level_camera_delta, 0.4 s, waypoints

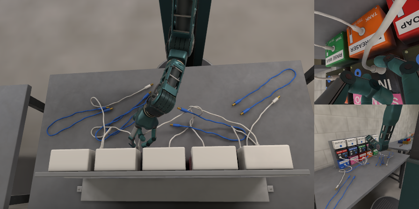R -176 876 148, -38 64 -66, 43 -51 -74, 35, tips 0 29 106, 21 12 152, -21 12 152. Base. Camera 1799, -11 94 32, 99 11 0

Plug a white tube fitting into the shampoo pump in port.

R500500499500500500483t500500500i486491495m515491495 B500500500
